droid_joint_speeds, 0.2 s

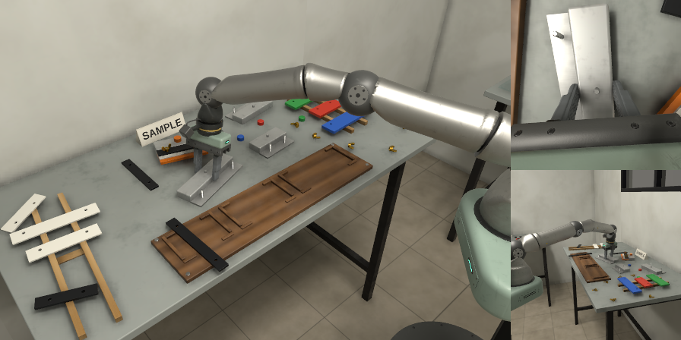R joints 17 75 21 32 -10 73 -78, 773 -111 24, 7 18 -98, 93 -36 0, 47. Torso joints 535. Camera 481 813 768, 13 -78 -61, -99 -17 0

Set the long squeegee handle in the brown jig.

[0.05, -0.19, 0.01, 0.19, 0.01, 0.01, 0.02, 0.67, 0.000]
